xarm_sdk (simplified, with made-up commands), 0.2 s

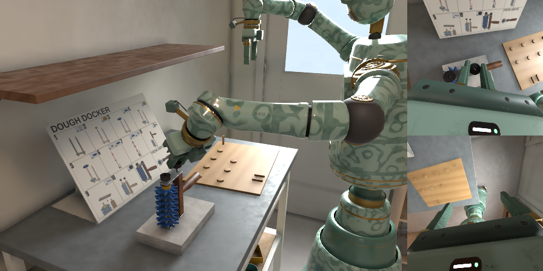R 495 -120 361, 0 0 -100, 0 -100 0, 110. L 518 541 192, 55 -32 -77, -51 -86 0, 23. Base. Camera 179 1216 552, 34 -87 -36, -93 -36 -1
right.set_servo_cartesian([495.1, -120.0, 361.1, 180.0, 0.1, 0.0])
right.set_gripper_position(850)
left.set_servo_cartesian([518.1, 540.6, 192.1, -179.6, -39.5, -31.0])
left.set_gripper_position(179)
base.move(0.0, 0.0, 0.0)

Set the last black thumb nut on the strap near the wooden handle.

right.set_servo_cartesian([495.2, -120.2, 361.1, 180.0, 0.0, 0.0])
left.set_servo_cartesian([518.7, 541.0, 189.5, -179.6, -39.5, -31.0])
left.set_gripper_position(103)
